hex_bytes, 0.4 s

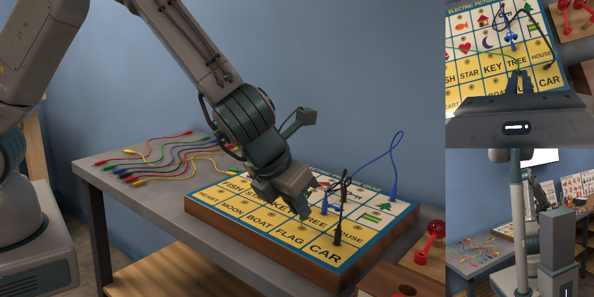R 132 320 580, 46 82 33, 57 1 -82, 10. Base. Camera 1222, 0 34 94, 100 0 0

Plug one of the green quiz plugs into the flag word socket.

7CE80384C800800800FFF800800800
